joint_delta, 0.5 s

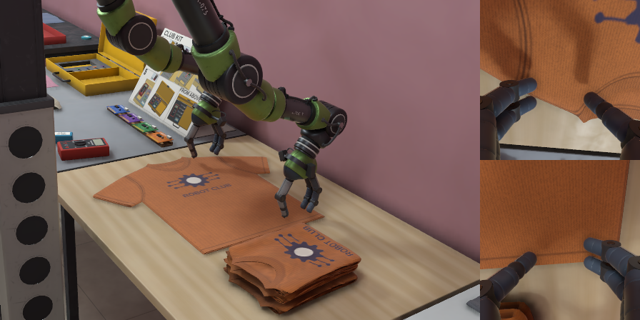R joints -5 26 45 3 -110 4, 518 -182 36, 1 0 -100, 100 1 1, 52, tips 0 -35 146, 12 34 147, -12 34 147. L joints 2 25 46 -1 -111 -2, 517 238 36, 1 0 -100, -100 -1 -1, 52, tips 0 36 145, 12 -34 147, -12 -34 147. Torso joints 769. Base. Camera -461 -1243 770, 55 74 -39, 81 -58 6

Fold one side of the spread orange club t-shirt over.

R501511456501547497501t500500500i500500500m500500500 L497506467500541504501t500500501i500500500m500500500 B500500500
